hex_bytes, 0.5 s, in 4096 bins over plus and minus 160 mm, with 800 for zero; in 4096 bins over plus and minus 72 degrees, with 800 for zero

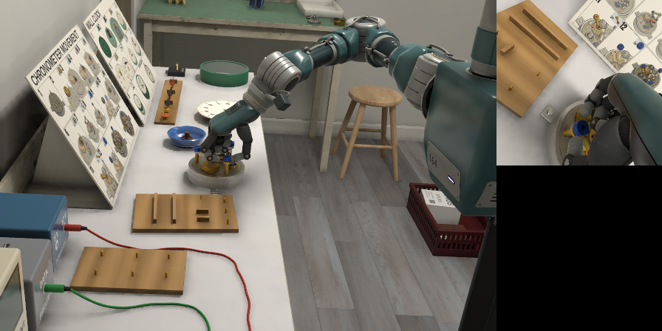R -5 567 1208, 0 100 0, -98 0 -22, 15, tips 17 26 106, 17 68 108, 6 44 74, -10 40 66, -21 39 60. Camera 623, 3 43 90, 100 -8 0

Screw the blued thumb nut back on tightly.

805803661800800800D82800800800800800800800800800800800800800800800
